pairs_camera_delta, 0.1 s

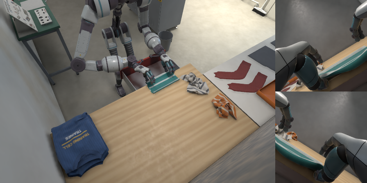R 111 -83 1424, 46 87 19, 39 -1 -92, 59, tips 22 17 153, 30 96 155, 6 96 155. L 279 -170 1480, 33 94 14, -27 -5 96, 58, tips 22 -18 154, 30 -96 155, 6 -96 154. Base. Camera 1971, 0 -56 -83

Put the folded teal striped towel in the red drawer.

R: position x=+1 y=+2 z=-1 rotation rx=-0.2 ry=+0.1 rz=+0.0 grip=-17 thumb thumb_x=+0 thumb_y=+7 thumb_z=+0 middle middle_x=+0 middle_y=+0 middle_z=+0 | L: position x=+2 y=+1 z=-2 rotation rx=-0.3 ry=+0.2 rz=-0.1 grip=-16 thumb thumb_x=+0 thumb_y=-9 thumb_z=-1 index index_x=+0 index_y=+1 index_z=+0 middle middle_x=+0 middle_y=+1 middle_z=+0 | base forward=+0 left=+0 turn_left=+0.0
